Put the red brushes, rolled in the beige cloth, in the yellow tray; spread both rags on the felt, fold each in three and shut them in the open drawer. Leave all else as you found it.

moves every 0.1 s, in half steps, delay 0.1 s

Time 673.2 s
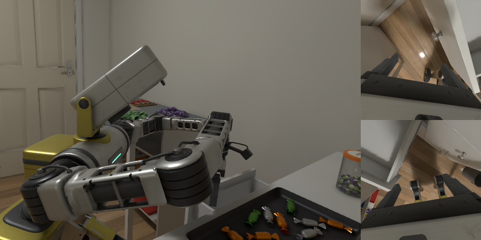C513 R533591419500600500491500400110e508545352 L542618514500600500491500400110e479573549

hold
R500498500 L500498500
R500490500e500490500 L500490500e500490500
R500480500e500480500 L500480500e500480500
R500470500e500470500 L500470500e500470500
R500464500e500464500 L500464500e500464500
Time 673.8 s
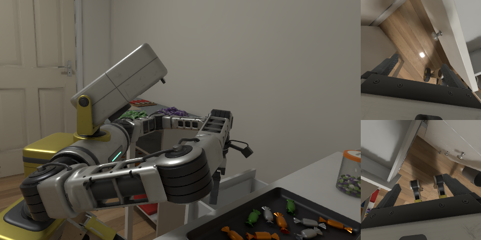C513 R533589419500600500491500400110e508543352 L542616514500600500491500400110e479570549

R500454500e500458500 L500454500e500458500
R500448500e500452502 L500448500e502456500
R500450500e500452502 L500450500e502454500
R500452500e500454502 L500454500e500456500
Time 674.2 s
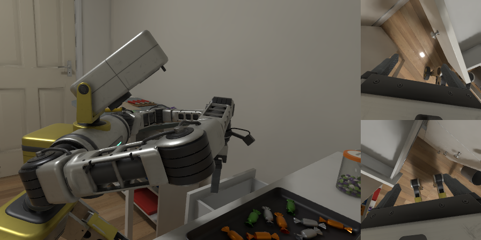C513 R533580419500600500491500400110e508534352 L542606514500600500491500400110e480562549

R500456500e500458500 L500456500e500458500
R500460500e500460500 L500460500e500458500
R500462500e500460500 L500460500e500460500
R500462500e500460500 L500460500e500460500
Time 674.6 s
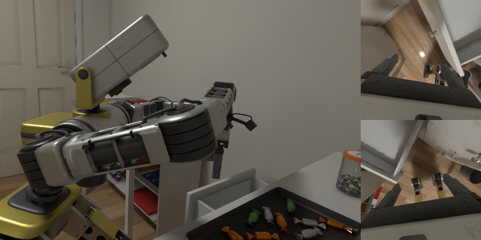C513 R533570419500600500491500400110e508525352 L542596514500600500491500400110e480553549

R500462500e500460500 L500462500e500460500
R500462500e500462500 L500464500e500460500
R500462500e500462500 L500462500e500462500
R500462500e500462500 L500462500e500462500
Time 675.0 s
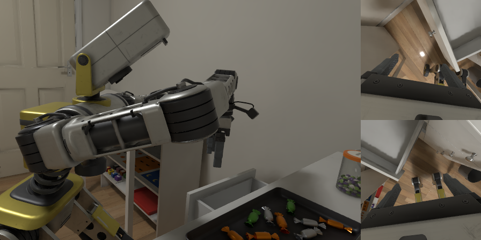C513 R533562419500600500491500400110e508517352 L542588514500600500491500400110e480544549

R500462500e500462500 L500462500e500462500
R500462500e500462500 L500462500e500462500
R500462500e500462500 L500462500e500462500
R500464500e500462500 L500464500e500462500
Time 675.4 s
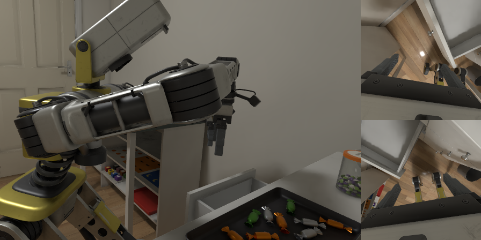C513 R533553419500600500491500400110e508508352 L542580514500600500491500400110e480536549

R500462500e500462500 L500462500e500462500
R500462500e500464500 L500464500e500462500
R500464500e500464500 L500466500e500464500
R500466500e500464500 L500466500e500466500
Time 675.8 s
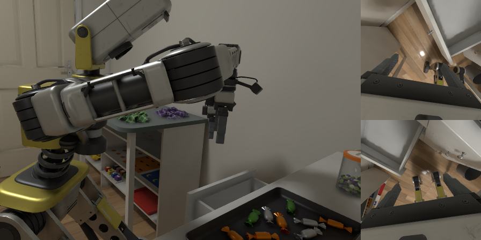C513 R533545419500600500491500400110e508500352 L542572514500600500491500400110e480528549

R500466500e500464500 L500464500e500464500
R500464500e500464500 L500462500e500464500
R500464500e502464500 L500464500e500464500
R500462500e502462500 L500462500e500460500
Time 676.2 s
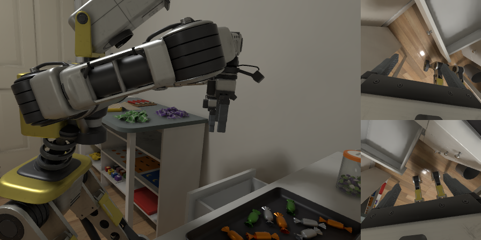C513 R533538419500600500491500400110e508493352 L542564514500600500491500400110e480520549

R500464500e500460500 L500464498e500458500
R500470500e500464498 L500470500e500462500
R500478500e502474498 L500480500e498472500
Re502488500 L500490500
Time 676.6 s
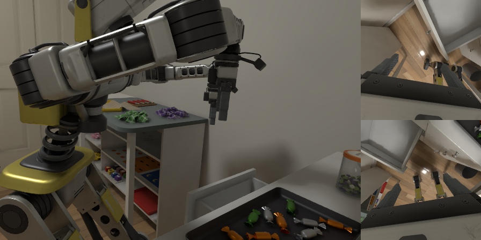C513 R533530419500600500491500400110e508485352 L542557514500600500491500400110e480512549

L500496500
R500498500
R500496500
hold
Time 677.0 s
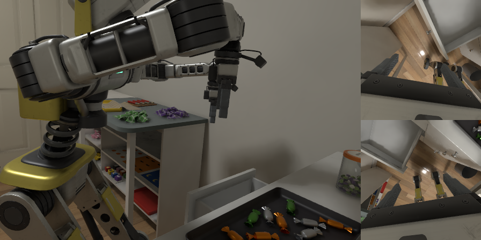C513 R533529419500600500491500400110e508483352 L542556514500600500491500400110e479510549

hold
L493500505500492500500
L481504510500480498500
L473506512500472498500
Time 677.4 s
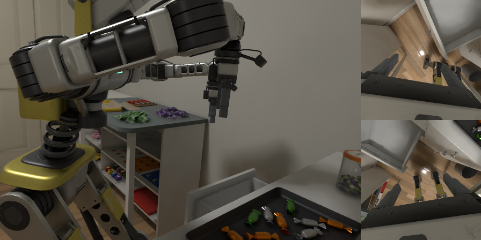C513 R533529419500600500491500400110e508483352 L541556514500600500495500400110e479510549

L470506514500468498500
L470506514502468498500
L470506514503468497500
L470506514501468496500
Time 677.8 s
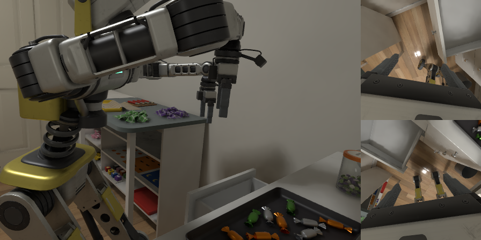C513 R533529419500600500491500400110e508483352 L534557517502600502518501402110e472509552

L468506515500470498500
L468506514500470498500
L470506514500470498500
L470506514500468498500
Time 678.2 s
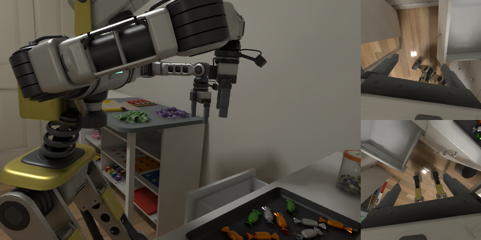C513 R533529419500600500491500400110e508483352 L528558520504600503540501408110e464507554

L470506514500468498500
L470506514500470498500
L470506514500470498500
L470506516502468498500
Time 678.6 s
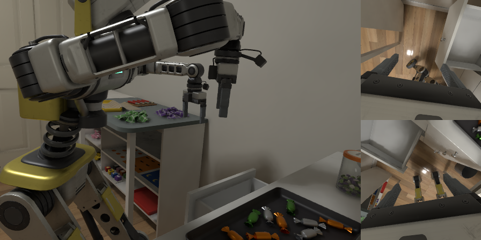C513 R533529419500600500491500400110e508483352 L521560523505600504560501420110e456505555

L470506516502468498500
L470506514500470498500
L470506514500470498500
L468506515503470497500e466496497
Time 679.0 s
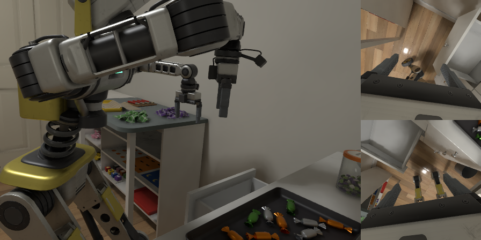C513 R533529419500600500491500400110e508483352 L515561526505600506577500436110e449502555

L464504517507470497500
L462502516508468500500
L462502516508468500500
L462502516508470500500
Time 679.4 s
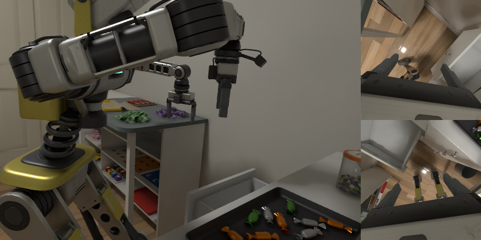C513 R533529419500600500491500400110e508483352 L507562530504599512590502456110e441501554

L462502516508470500500
L462502516508468500500
L462502516508468500500
L461502518508470500500
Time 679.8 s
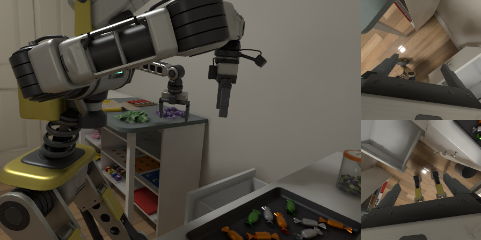C513 R533529419500600500491500400110e508483352 L499562533501598519597503478110e434498553

L461502518508470500500
L460502516506470499500e470498489
L462502516508468500500e471496492
L462502516508468500500e474494490
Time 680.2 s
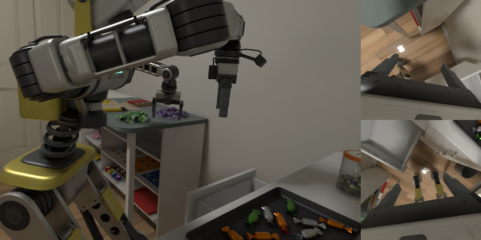C513 R533529419500600500491500400110e508483352 L490563537497597524600503501110e427496551

L460502516508470500500
L460502516508470500500
L460502514508470500500
L460502514508468500500
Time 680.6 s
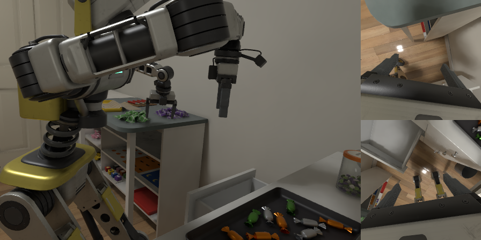C513 R533529419500600500491500400110e508483352 L482563540491595529597502524110e421494548

L460502516508468500500
L458500515510470502500
L453496516511474506500
L451492516510474510500
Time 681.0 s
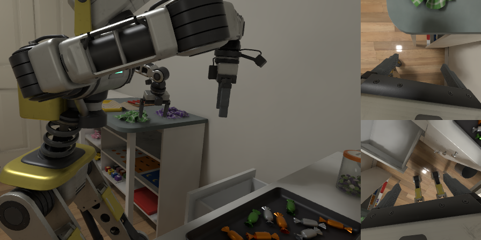C513 R533529419500600500491500400110e508483352 L473564543483593532589500545110e416492545

L449492515512474513500e490492492
L449494515512474513500e490492492
L449494515512474511500e490490490
L449492515512474511500e490490490
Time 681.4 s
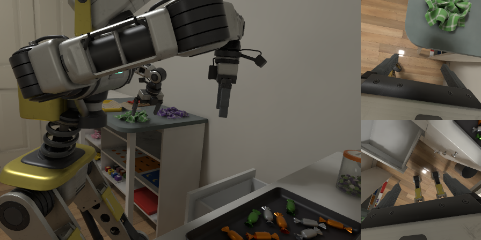C513 R533529419500600500491500400110e508483352 L462562547469588535579503561110e413489543

L449492515512474513500
L450492514512474513500
L450492514512472513500
L450492514512472511500
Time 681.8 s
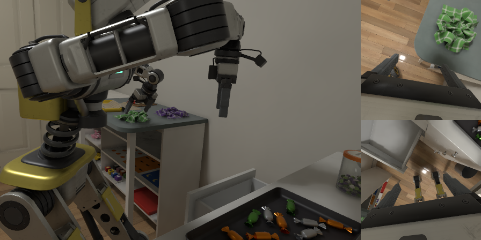C513 R533529419500600500491500400110e508483352 L451560550455582535565503576110e411487541

L450494514512474511500
L450492514512474513500
L450492512512474513500e506472491
L463494508508480508500e508468492
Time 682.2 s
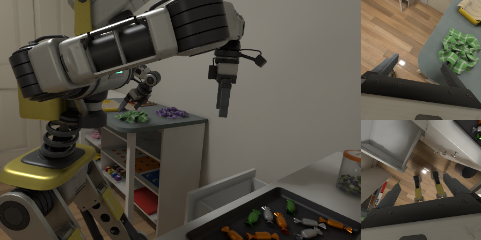C513 R533529419500600500491500400110e508483352 L440559552441574531548502588110e410483539

Le503486497
L498498502
hold
hold
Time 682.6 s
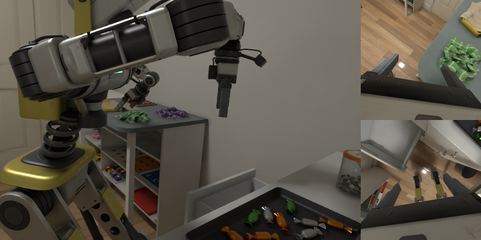C513 R533529419500600500491500400110e508483352 L437558553437572529543500591110e411480538

L512486501498508498500
L530464505497520495500
L544448506495528493500
L546444504493530492500
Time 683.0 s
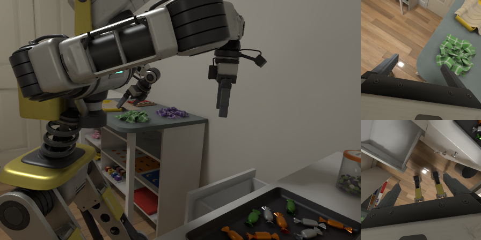C513 R533529419500600500491500400110e508483352 L441553554442574534551500586110e410479537

L546446504493530492500
L546444506493528492500
L546444506493528492500
L546444504493530492500e491508496
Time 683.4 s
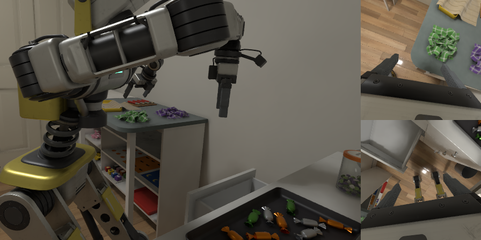C513 R533529419500600500491500400110e508483352 L451541555455579541568501573110e407477534

L547446500493530492500
L552450495491532494500
L555452492489532495500
L556452490489532495500
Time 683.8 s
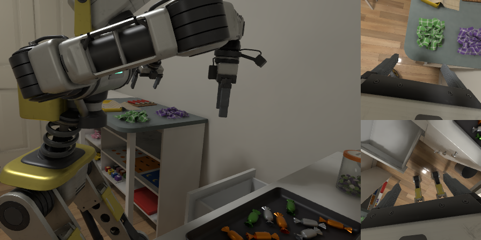C513 R533529419500600500491500400110e508483352 L462530554469584545583501555110e407479534

L555452492489532495500
L556452490489532495500
L556452490489532495500e526482510
L556452490489532495500e527480508
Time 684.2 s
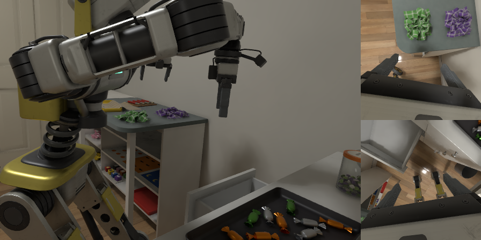C513 R533529419500600500491500400110e508483352 L474519552483588543594502534110e412479538

L556452488489532495500e528476504
L556452488489532495500e527472500
L541464491491524496500e520480500
L517484496496512499500
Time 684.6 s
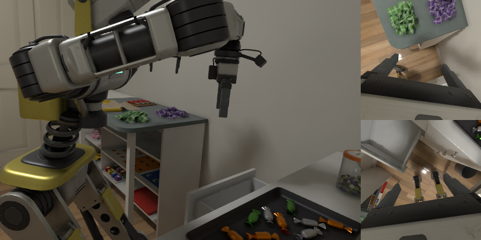C513 R533529419500600500491500400110e508483352 L486509550495592539599500511110e418473539

L502498500
L500500502500500500500
hold
L500500500500500500497
L510504494498510500500
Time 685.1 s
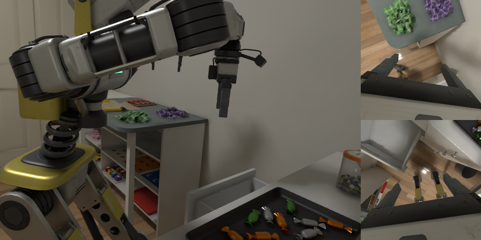C513 R533529419500600500491500400110e508483352 L487508550497593537600501508110e419473539

L525508481496524501497
L535510473495534503500e521498509
L537512471495536505497e520486500
L537512471495538505500e521492505
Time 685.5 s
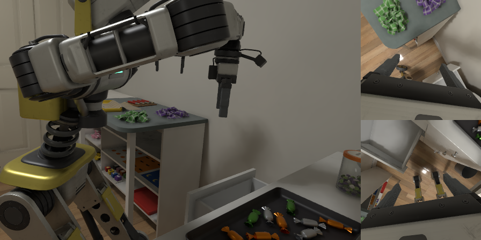C513 R533529419500600500491500400110e508483352 L492509546502594535599502489101e421473541

L537512471493538505497
L537512471493538503500
L537512471493536503497
L537512471495536503500
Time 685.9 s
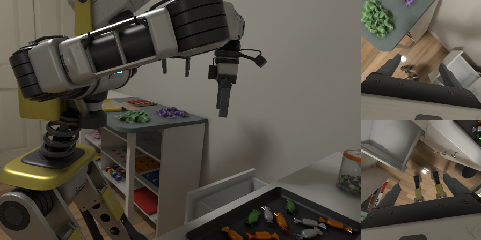C513 R533529419500600500491500400110e508483352 L500512539508595530592504462095e427473543

L537512471495536505497
L535512471493538505500
L535512471493538505497
L535512471493538503500
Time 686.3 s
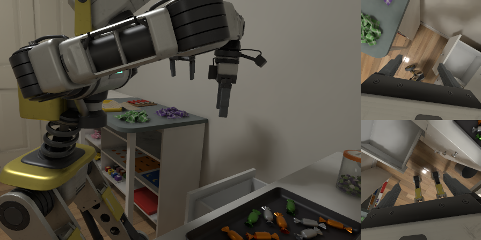C513 R533529419500600500491500400110e508483352 L508514533512597522578505438089e435476547

L537512471495536503497
L535512471495536503500
L535512471493536505497
L535510471493538505500
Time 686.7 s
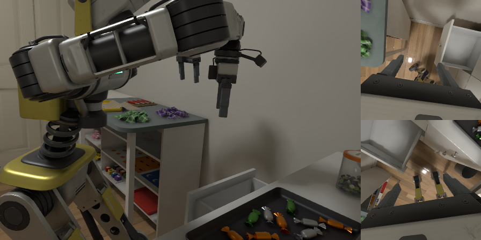C513 R533529419500600500491500400110e508483352 L514517528514598516561504421086e444480550

L535512471493538503497
L535512471495536503500
L533512470495536503497
L526510473495536503500
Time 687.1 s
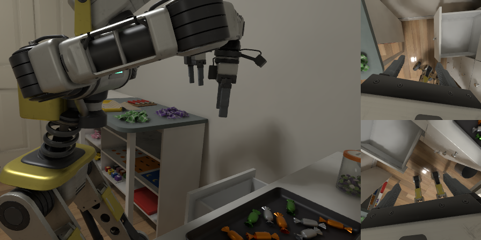C513 R533529419500600500491500400110e508483352 L523519521514599507534502406077e452482551

L517508477498536502497
L513508480502538502500
L511508480502538502500
L509508479502536502500
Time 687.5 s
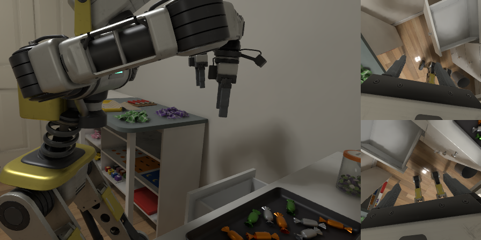C513 R533529419500600500491500400110e508483352 L527521516513599502507501400074e457480550

L509508479502536502495
L509508479502536502500
L511508480502536502497
L511508480502536500500
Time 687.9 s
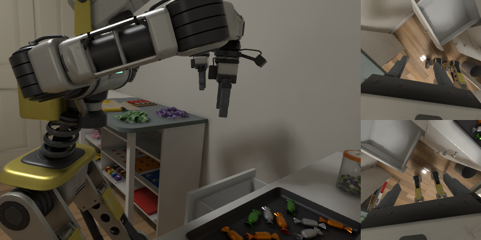C513 R533529419500600500491500400110e508483352 L529523512511599500480502402066e460478548

L508508481502536500497
L508508481502536502500
L511508480502536502497
L509510479503536503500
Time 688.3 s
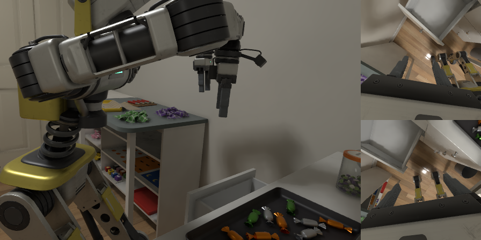C513 R533529419500600500491500400110e508483352 L531525507510600499454503411060e464476547

L509508479503538503497
L508508481502538502500
L508508481502536502497
L508508481502536502500
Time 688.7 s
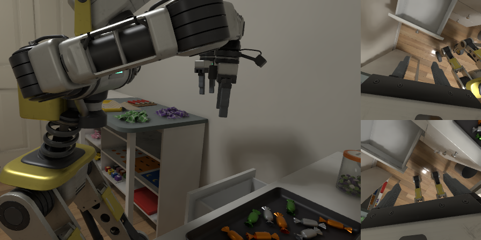C513 R533529419500600500491500400110e508483352 L532527503507600498432504427054e468473544

L511508480502536502500
L511508480502536502500
L508508481502536502495
L508508481502536500500
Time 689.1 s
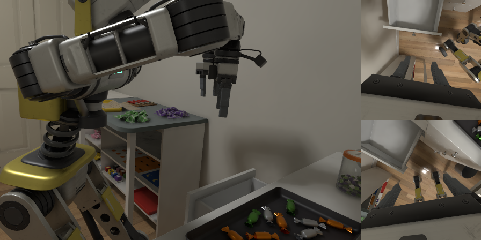C513 R533529419500600500491500400110e508483352 L535529499505600498415503448049e473471542

L510508482502536500497
L510508482502536502500
L508508481502536502497
L508508481502538502500
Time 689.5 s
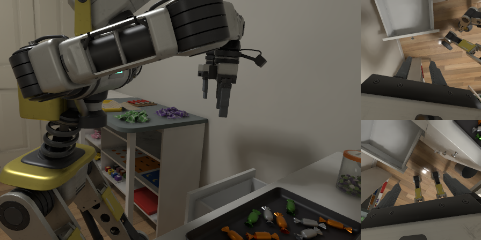C513 R533529419500600500491500400110e508483352 L537530495503600499404502473043e477470539

L509508479502538502497
L511510480502536502500
L510508482502536502500
L507506487502526500500
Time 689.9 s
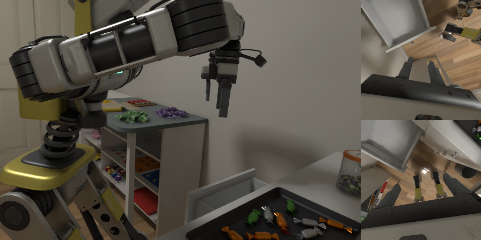C513 R533529419500600500491500400110e508483352 L539532491501600499400501500040e482469536

L501502494500512500500
hold
L500500500
hold
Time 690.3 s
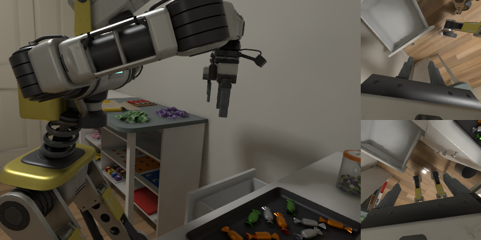C513 R533529419500600500491500400110e508483352 L539533489500600500400500509040e483468535

B498500497
B492500487
B483500475
B475501462
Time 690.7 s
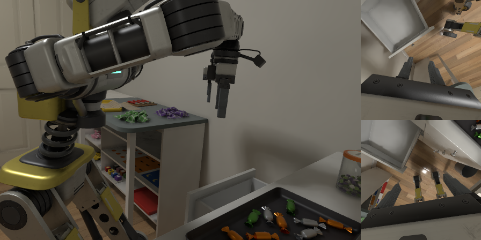C513 R531529417500600500488500401110e506483351 L539533487500600499401500512040e484468534

B468502451
R498500498 L500500498 B462502441
B456502433
B452503427
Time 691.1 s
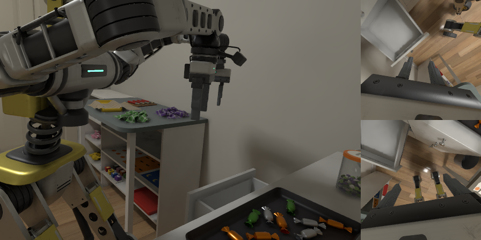C513 R514529404500600500473500404110e482483344 L533533472500600499404500526040e486468528

B450504423
B450504422
B450504423
B452503426
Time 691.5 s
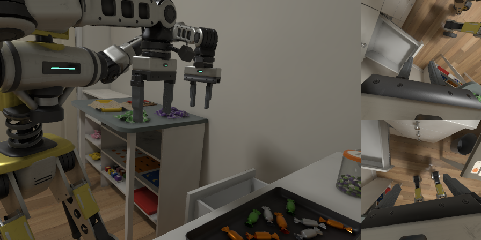C513 R489529392500600500455500411110e441483339 L521533455500600500411500545040e487468518

B455503430
B460502437
B465502447
R502500500 B472501457
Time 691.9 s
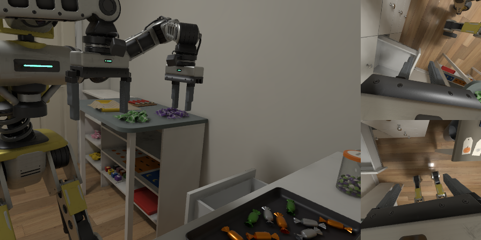C513 R459529384500600500435500424110e404483343 L504533438500600500423500564040e485468508

B480501469
L502500500 B489500481
B495500493
R504500501 L502502502 B495500500
